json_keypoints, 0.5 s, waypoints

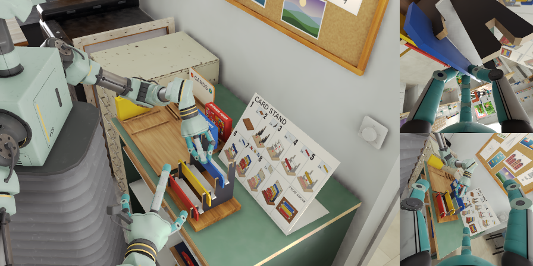R 423 -252 366, 8 99 -11, 97 -5 25, 142, tips 0 -82 147, 71 41 147, -71 41 147. L 528 71 173, 34 -44 -83, 83 56 3, 2, tips 0 11 147, 6 -5 146, -6 -5 145. Base. Camera 527 -798 1017, -2 76 -64, 100 3 1
{"right": {"points": [413.5, -370.5, 378.9, 344.4, -247.8, 344.9, 500.9, -255.3, 386.2], "thumb": [0.0, -81.9, 146.7], "index": [70.7, 40.8, 146.7], "middle": [-70.7, 40.8, 146.7]}, "left": {"points": [487.3, 124.6, 273.1, 536.7, 77.4, 173.9, 518.7, 65.2, 173.1], "thumb": [0.0, 11.3, 146.5], "index": [5.9, -4.8, 145.6], "middle": [-6.1, -4.8, 145.3]}, "base": [0.0, 0.0, 0.000]}

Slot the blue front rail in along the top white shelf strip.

{"right": {"points": [413.5, -370.4, 379.0, 344.4, -247.8, 344.8, 500.9, -255.3, 386.3], "thumb": [0.0, -81.8, 146.7], "middle": [-70.7, 40.8, 146.8]}, "left": {"points": [487.4, 124.7, 261.3, 537.4, 77.9, 162.0, 518.3, 64.8, 161.2], "thumb": [1.0, -9.8, 133.5], "index": [-3.2, 9.1, 137.5], "middle": [2.0, 9.2, 137.3]}, "base": [0.1, 0.1, 0.000]}
